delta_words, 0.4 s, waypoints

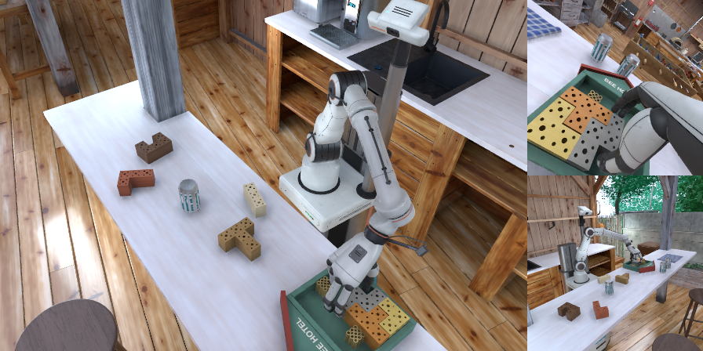R 252 1064 640, 3 100 -3, -80 1 -61, 94, tips 21 8 177, 33 124 178, 9 124 178, -15 58 88, -31 57 79. Base. Camera 1133, 1 69 73, 100 -1 0

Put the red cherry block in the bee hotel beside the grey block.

R left 15 up 67 away 9 cw 2 close 25t501511500i500488500m500486500r500500506l501499506 B500500500
